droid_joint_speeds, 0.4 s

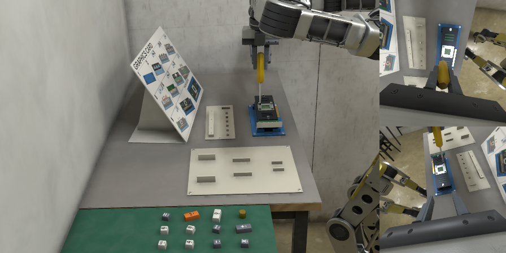R joints 83 15 -84 61 -54 80 100, 478 41 154, -37 60 -71, 85 53 0, 44. L joints 120 52 -110 114 -73 86 -8, 394 211 205, 0 0 -100, -91 -41 0, 22. Torso joints 431. Base. Camera -238 1463 722, 53 -71 -46, -82 -57 -7

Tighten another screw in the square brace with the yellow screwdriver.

[0.00, 0.00, 0.00, 0.00, 0.00, 0.00, 0.00, 0.60, 0.18, -0.14, -0.22, -0.07, 0.11, -0.14, 1.92, 1.00, 0.000, 0.000, 0.000, 0.000]
